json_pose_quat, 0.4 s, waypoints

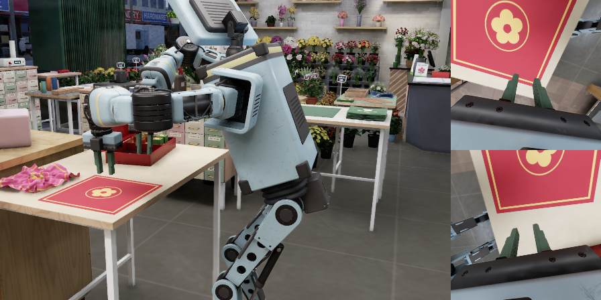R 402 119 113, 0 11 -99, 100 1 0, 30. L 402 386 116, -1 -7 -100, -100 0 1, 30. Base. Camera -316 1550 525, 26 -93 -25, -96 -28 2
{"right": {"position": [0.402, 0.119, 0.113], "rotation": [0.037, -0.702, -0.710, -0.038], "gripper": 0.030}, "left": {"position": [0.402, 0.386, 0.116], "rotation": [0.029, 0.708, -0.706, 0.021], "gripper": 0.030}, "base": [0.000, 0.000, 0.000]}

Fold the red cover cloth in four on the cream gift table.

{"right": {"position": [0.402, 0.119, 0.112]}, "base": [0.022, 0.041, -0.047]}
